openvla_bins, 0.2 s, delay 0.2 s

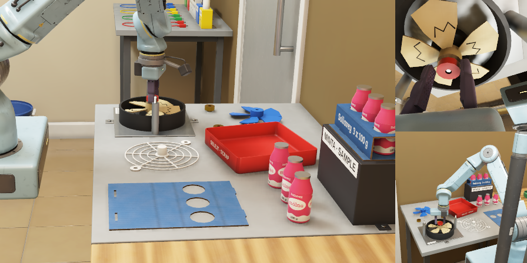R -118 -88 1695, -3 94 34, -15 33 -93, 38. Base. Camera 572, 4 -94 -34

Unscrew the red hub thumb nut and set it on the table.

124 127 131 124 205 157 162 128 128 128
